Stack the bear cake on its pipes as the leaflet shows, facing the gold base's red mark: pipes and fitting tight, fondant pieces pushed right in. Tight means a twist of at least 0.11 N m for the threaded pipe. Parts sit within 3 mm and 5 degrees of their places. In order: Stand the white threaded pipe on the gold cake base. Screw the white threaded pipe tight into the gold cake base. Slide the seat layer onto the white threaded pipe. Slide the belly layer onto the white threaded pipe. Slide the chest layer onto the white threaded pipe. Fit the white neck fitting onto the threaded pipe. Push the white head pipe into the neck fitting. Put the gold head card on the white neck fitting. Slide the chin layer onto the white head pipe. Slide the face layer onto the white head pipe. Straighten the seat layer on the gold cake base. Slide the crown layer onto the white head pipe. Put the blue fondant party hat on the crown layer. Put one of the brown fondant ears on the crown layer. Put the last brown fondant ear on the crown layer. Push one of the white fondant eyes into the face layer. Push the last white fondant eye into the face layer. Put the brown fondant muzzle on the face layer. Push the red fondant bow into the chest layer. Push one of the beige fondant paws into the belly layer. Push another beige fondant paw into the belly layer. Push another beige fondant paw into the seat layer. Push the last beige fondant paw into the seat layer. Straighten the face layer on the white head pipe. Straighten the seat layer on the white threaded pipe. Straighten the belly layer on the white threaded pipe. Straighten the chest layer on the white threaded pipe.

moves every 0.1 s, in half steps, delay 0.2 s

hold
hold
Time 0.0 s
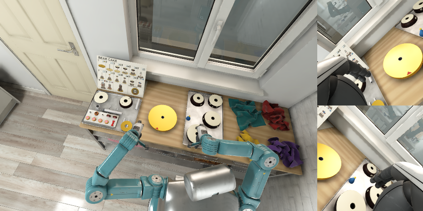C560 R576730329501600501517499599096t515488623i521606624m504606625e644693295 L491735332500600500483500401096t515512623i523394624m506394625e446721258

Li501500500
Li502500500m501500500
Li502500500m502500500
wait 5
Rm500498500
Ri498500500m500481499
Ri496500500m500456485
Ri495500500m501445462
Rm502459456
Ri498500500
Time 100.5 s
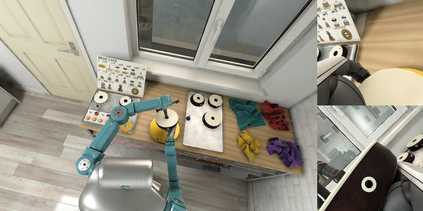C560 R534772373440505580580501560048t514504625i515590626m506544572e553799254 L529765381523592468556461427074t515498624i523409625m506409625e463717353

R498522499509500505500 L502518494508500507500
R498518499505500504500m500500499 L501516496506500506500
R500514500503500503500t501501500i500499500 L501510498505500504500
Ri500498500m500500498 L501504498i501502501
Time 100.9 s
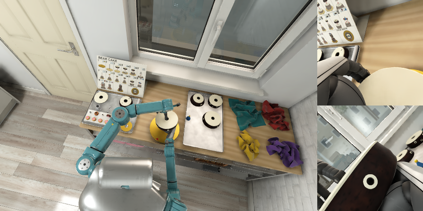C560 R534778373440498580580501560049t514504625i515590626m506544572e549801251 L529770380518595474558468425074t515498624i523408625m506409625e465719352

R498500499502500501500 L501502498
Ri501499500
Rt502500500i501500500
R500498500t502499500 Lt500503500i499499500m500497500
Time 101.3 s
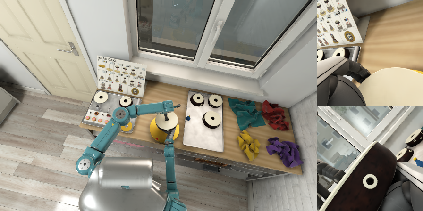C560 R534779373440496580580501560047t513505625i514589625m506544570e548801251 L529771380517595475558470424074t515498624i525408626m506409625e465719352

R501498503m500500501 L499498502495500496500
R503498503 L501494504490500492500i499498500
R505498504i501501500 L499494508486500486500t499502500
R507498505501500498500 L499494508482500485500t499498500i500501500m500503500
R505500504 L496494511478500484500t499496500i500503500m500505500
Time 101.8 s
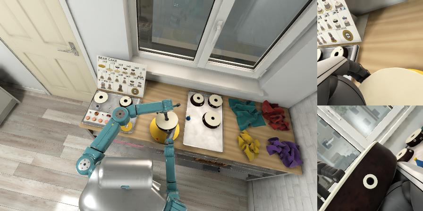C560 R534779374440496580580501560048t514504625i514589625m506544571e548801251 L529770381520594472557465426078t516500625i524407626m506406625e464720353

R504500501m500500501 L496498511477500481500
R502502501 L493506513476500479500t500496500i500498500m500505500
R502504501502500501500 L490512511472500477500t500496500m500499500
R500506500 L487514512470500477500t500498500i500501500m500501500
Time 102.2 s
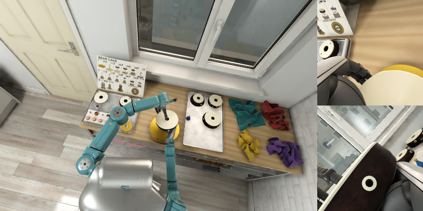C560 R535779374440496580580501560048t514504625i514590625m506544571e549800252 L529769382531585458552448432074t515497625i524408626m506409625e461722354

R498506499 L489518513472500477500t500494500i500505500m500503500
R499506497502500501500 L490520509473500480500t500493500i500506500m500505500
R501508498 L494522504476500483500t500499500i500499500m500502500
R501514496502500501500 L501524498483498488500i500503500m500501500
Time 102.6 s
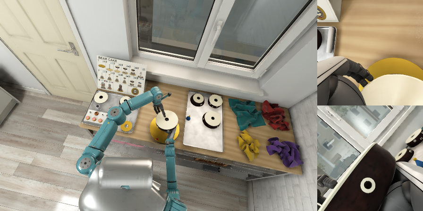C560 R535780374440495580580500560049t514504625i514590625m506544572e548801251 L527771384544568442541427446069t515493625i524408626m506411625e457727356

R505518493502500501500 L507524492490500492500
R511524487 L508526488
R516526480 L508528488i500502500
R518532474497500497500 L507530492
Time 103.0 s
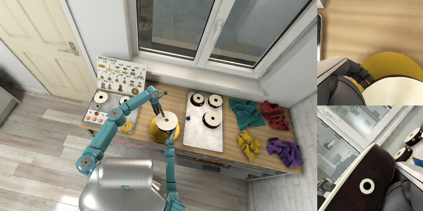C560 R536783374440493580580500560049t514504625i514590625m506544572e547801250 L528776384550555433533417456064t515492625i524412626m506413625e456732356

R521532471495500496500 L503532497i500503500
R521532471493500495500 L501532498502498501500i500503499e496510501
R520530473493500495500 L498530499
R520528473492500493500 L498528499502500501500
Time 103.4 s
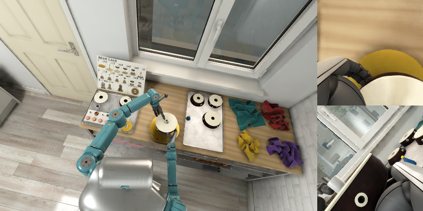C560 R540790369440495580580500560049t515503625i515590625m506544572e550801244 L529783382550555433533416456064t515492625i524412626m506413625e457736356

R521526471486500491500 L501528498i500502500
R520520473478500484500 L503522499503500503500
R517514476472498477500e566482483 L500516500
R512508485468498476500e566480498 L500512500504500501500
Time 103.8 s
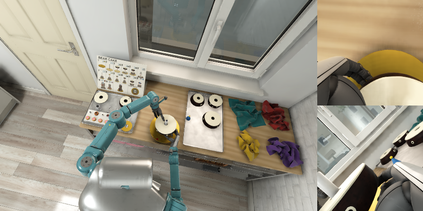C560 R545797362440506580580500560049t514504625i515590625m506544572e558800237 L529790382550556434534417456064t515492625i524413625m506413625e457739355

R505510491466500475500e555482513 L500514500i500503501
R501510498468500476500e543484524 L500514500502500501500
R500510500470500477500t501500500e534484529 L500514500501500503500t500503500i500500501m500497500
R501508498476500483500t501499500i500501500 L500510500
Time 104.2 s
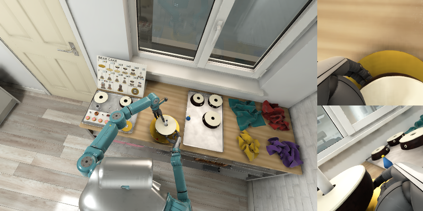C560 R547801359443531576580500560049t514503625i515591625m506544572e567797237 L529793382550558435535418454064t515492625i524413625m506414625e457740355

R503506497483500488500t501497500i500503500m500500502 L497508503502500501500t500503500m500497500
R505502493t501496500i500504500 L494502506i500501500
R505500491497498497500i501503500 L493498508
R506500489t502498500 L493496508i500502499
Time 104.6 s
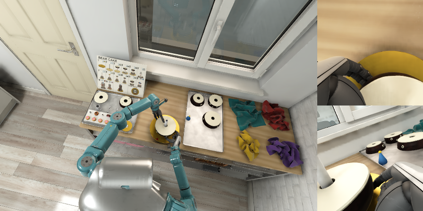C560 R547804359448552568580500560051t514502624i514592625m506544573e572795242 L529795383549559435536419453069t515495625i524411626m506411625e458741355

R508502490 L495498509m500501500
R508502490 L495498509
R507502492 L495498507
R504500495 L496498505
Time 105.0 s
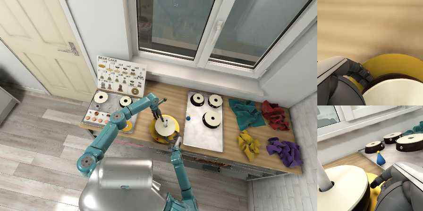C560 R549804356449553567579500561056t515499624i515595625m506544574e574794240 L527795384549559436536419453070t515495625i524411625m506410625e457740355

Li500499501
hold
Li500499500
hold
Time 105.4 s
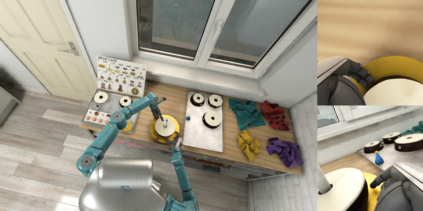C560 R550804355449553567579500561056t516499624i515595625m506544574e575794239 L527795386549559436536419453070t515495625i524411625m506411626e458740355

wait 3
R501498503500498500500 L496500499500496500500
R504498506500494500500 L495500496500492500500
R504498508500490500500 L495500496500492500500
R501500509500490500500 L498498495500492500500
R497500509 L500498494500494500500
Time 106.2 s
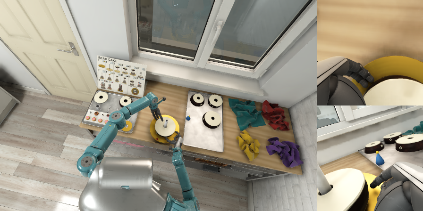C560 R550803356447553566578499563056t516499624i515595625m506544574e578792240 L526795385551559438537419454070t515495625i524411625m506411626e454741356

R495500507 L502500494
R492500504500504500500 L505500498500504500500
R493500502500508500500 L506500500500508500500
R492500499499510502500t500501500i500499500 L508500501500510500500
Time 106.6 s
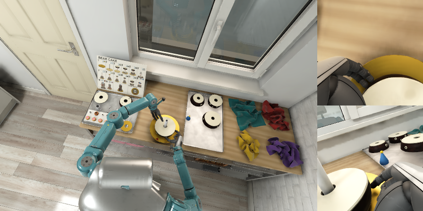C560 R549803358444553564575500566056t515498624i515595625m506544574e578792241 L526795384553559439539419456070t515495625i524411625m506411626e452741356

R491498497500510500500 L509500503500510500500
R491498497500510500500t501502500 L509500503500512500500
R491500497500512500500i500498501 L508498503500512500500i499501501
R493500495502510501500 L506500502500510500500
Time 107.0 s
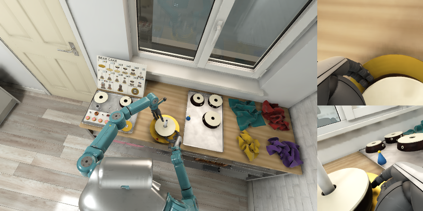C560 R548803357449553567579500561058t514498624i515596625m506544574e573794241 L527795385549559436536419453070t515495625i524410625m506410625e457740355

R495500496502506501500t501502501i500497501 L504500501498506499500
R500500494500504500500 L501500504i500502500m500502500
R505500491i501497500 L497500508
R506500489t501502500 L495500507i500502500
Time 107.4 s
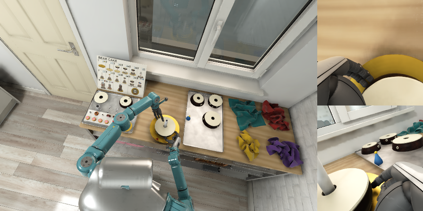C560 R547803357453553571583500555057t515499624i515596625m506544574e568797240 L528795385544559433533419451071t515495625i523410626m506410625e464739352

R505500491t500507501i500494501m500500499 L495500507i501500500m500499500
Rt500499500i500502500m500500501 L496500505i500499500m500499500
hold
Rm500500501
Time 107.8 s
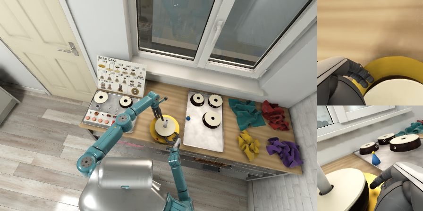C560 R548803355454553571584500555050t515503625i515591626m506544574e569797238 L527795387545558432533419451069t515495625i524412626m506411625e468737350

Rt500498499 L500500500
hold
hold
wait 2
L500502500
